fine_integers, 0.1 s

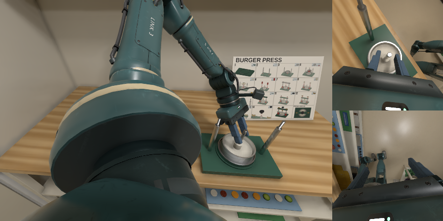R 307 -281 263, 0 0 -100, 0 -100 0, 110. L 397 304 109, 24 -55 -80, -91 -40 0, 38. Base. Head 72 39. Camera 55 82 482, 23 74 -64, 95 -30 0
30700,-28105,26277,-31407,9,-10,11000,39688,30357,10894,22542,-14680,7523,3834,0,0,0,12634,6883

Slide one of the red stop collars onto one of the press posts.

30696,-28127,26302,-31406,9,-11,11000,39689,30357,14995,22540,-14686,7506,3868,3,-1,0,12630,6884
